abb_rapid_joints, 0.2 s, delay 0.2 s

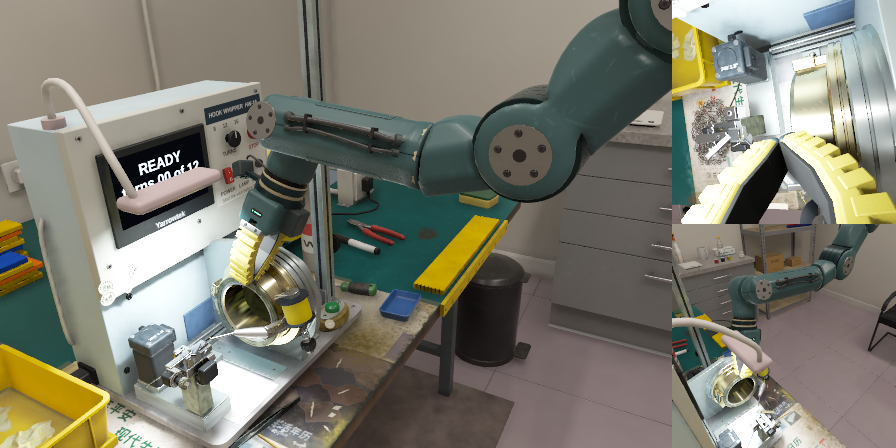R joints 1 -6 33 68 17 -76 -7, 456 -2 966, 33 28 -90, 11 -96 -26, 0. Torso joints 524. Camera -13 483 1336, 49 -77 -40, -85 -53 -4
MoveAbsJ [1.4,-6.2,33.2,68.0,17.4,-75.7,-6.5], vmax, fine, tool0;
g_MoveTo 0.0;
Set_torso [523.8];

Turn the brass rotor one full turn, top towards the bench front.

MoveAbsJ [0.5,-19.3,31.1,77.6,17.8,-57.7,-10.5], vmax, fine, tool0;
